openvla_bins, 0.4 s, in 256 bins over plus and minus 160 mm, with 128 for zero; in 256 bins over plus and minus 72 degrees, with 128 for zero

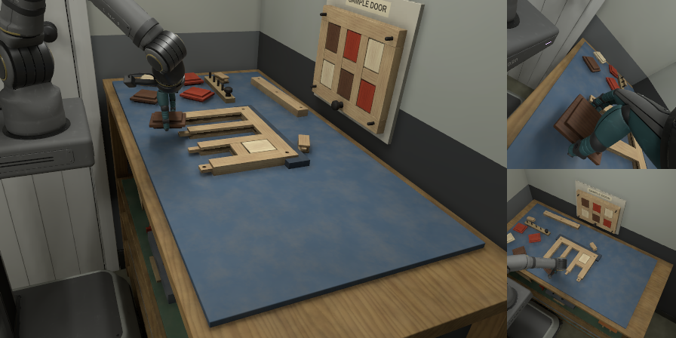R -204 -120 1017, -6 86 50, -9 -51 86, 68, tips 13 -1 104, 18 79 106, 4 79 105. Base. Camera 482, 6 -87 -49

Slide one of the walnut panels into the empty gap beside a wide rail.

112 142 156 129 115 121 169 128 128 128 128 128 128 128 128 128 128 128 128
